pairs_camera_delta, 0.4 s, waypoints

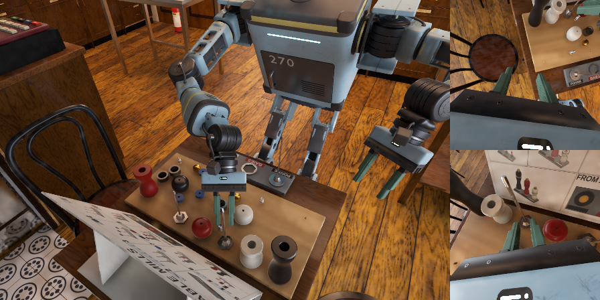R -1 177 695, 1 100 -5, -100 1 6, 22. L 325 78 615, -36 84 40, -53 -54 65, 50. Base. Camera 1430, -5 -75 -66

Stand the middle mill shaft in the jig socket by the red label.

R: position x=+1 y=+32 z=-2 rotation rx=-0.3 ry=+0.2 rz=+0.3 | L: position x=+0 y=+0 z=+0 | base forward=+0 left=+0 turn_left=+0.0
